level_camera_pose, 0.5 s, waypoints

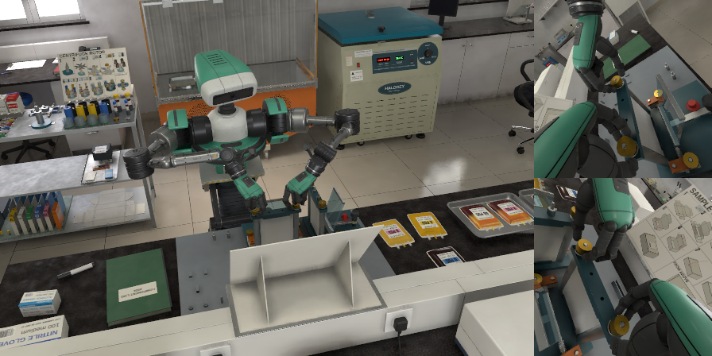R -81 962 1350, -1 100 0, 74 1 -68, 28, tips 12 25 124, 24 68 125, 6 67 125, -10 41 57, -22 41 52. L 67 963 1380, 0 100 1, 92 0 39, 30, tips 16 -24 124, 24 -69 125, 7 -69 125, -10 -41 62, -21 -39 57. Base. Camera 1187, -2 52 85, 100 4 0
R480741587499600500574501432028t500500500i500500500m500500500r500500500l500500500 L517741595500600501592500539030t500500500i500500500m500500500r500500500l500500500 B500500500

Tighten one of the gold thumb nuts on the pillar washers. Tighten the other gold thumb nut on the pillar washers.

R480741587500600500600500509020t503505500i500495500m500497501r500499509l501498508 L517741595499600501532500595022t499495500i500505500m500503500r500500503l500500503
